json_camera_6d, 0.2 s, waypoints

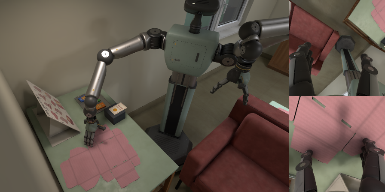R -336 266 1227, -7 76 65, -32 60 -73, 126, tips 0 -76 145, 23 74 147, 0 74 146, -23 74 147. L 403 -5 868, -7 75 66, -93 -28 22, 126, tips 0 76 145, 23 -74 147, 0 -74 147, -23 -74 147. Base. Camera 1824, 7 -75 -65
{"right": {"position": [-0.336, 0.266, 1.227], "rotation": [0.946, 0.256, -0.201, -0.319, 0.601, -0.733], "gripper": 0.126, "thumb": [0.000, -0.076, 0.145], "index": [0.023, 0.074, 0.147], "middle": [0.000, 0.074, 0.146], "ring": [-0.023, 0.074, 0.147]}, "left": {"position": [0.403, -0.005, 0.868], "rotation": [-0.349, 0.598, -0.721, -0.935, -0.278, 0.222], "gripper": 0.126, "thumb": [0.000, 0.076, 0.145], "index": [0.023, -0.074, 0.147], "middle": [0.000, -0.074, 0.147], "ring": [-0.023, -0.074, 0.147]}, "base": [0.000, 0.000, 0.000]}

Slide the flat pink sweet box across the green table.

{"right": {"position": [-0.300, 0.285, 1.216], "rotation": [0.960, 0.225, -0.167, -0.273, 0.614, -0.741], "gripper": 0.126, "thumb": [0.000, -0.075, 0.145], "index": [0.023, 0.074, 0.147], "middle": [0.000, 0.074, 0.147], "ring": [-0.023, 0.074, 0.147]}, "left": {"position": [0.403, -0.004, 0.868], "rotation": [-0.349, 0.598, -0.721, -0.935, -0.278, 0.222], "gripper": 0.126, "thumb": [0.000, 0.076, 0.145], "index": [0.023, -0.074, 0.147], "middle": [0.000, -0.074, 0.147], "ring": [-0.023, -0.074, 0.147]}, "base": [0.000, 0.000, 0.000]}
